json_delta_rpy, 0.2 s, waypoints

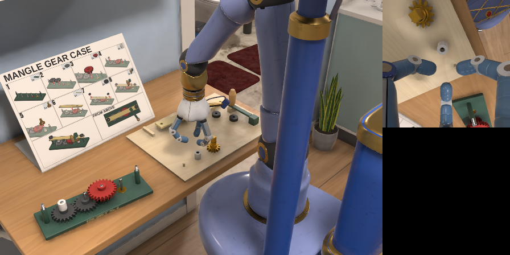R 373 -10 80, 0 2 -100, -50 86 1, 31, tips 0 -24 132, 21 12 132, -21 12 133. Base. Camera -393 658 843, 62 -53 -58, -66 -75 -1

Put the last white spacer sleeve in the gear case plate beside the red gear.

{"arm": {"position": {"x": -2.4, "y": -18.0, "z": -4.2}, "rotation": {"roll": -0.6, "pitch": 0.1, "yaw": 0.3}, "thumb": {"thumb_x": 0.0, "thumb_y": 0.2, "thumb_z": 0.0}, "index": {"index_x": 0.1, "index_y": 0.0, "index_z": -0.1}, "middle": {"middle_x": -0.1, "middle_y": 0.0, "middle_z": -0.1}}, "base": {"forward": 0.1, "left": 0.1, "turn_left": 0.0}}
